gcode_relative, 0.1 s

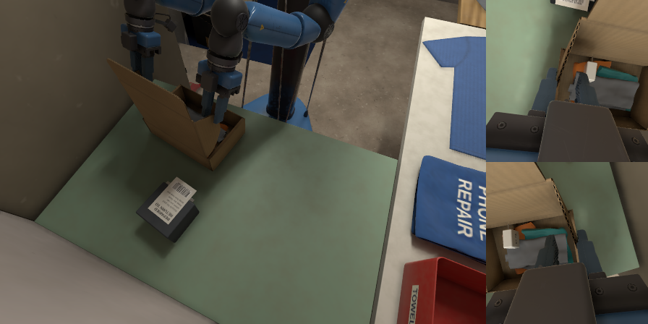R 545 -240 217, 43 -6 -90, -14 -99 0, 29. L 581 11 218, 43 -7 -90, -16 -99 0, 29. Base. Camera 897 267 702, -41 -23 -88, -44 90 -2

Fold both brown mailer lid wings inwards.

T1 G91 G1 X-0.3 Y-1.0 Z0.1 A-0.3 B0.0 C0.3 S29.1
T2 G91 G1 X0.3 Y1.0 Z0.5 A0.2 B0.1 C-0.4 S28.9
